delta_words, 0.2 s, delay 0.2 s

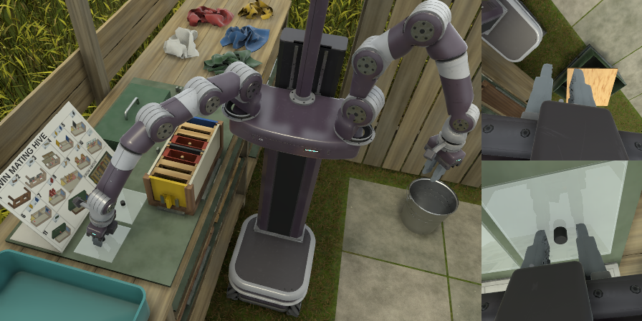R -422 1118 692, -25 97 7, -27 0 -96, 35. L 609 881 788, 1 100 0, 40 0 -92, 24. Base. Camera 1151, 2 73 68, 100 -3 0

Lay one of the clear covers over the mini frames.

R down 2 close 35 L right 0 tipaway 0 B500500500
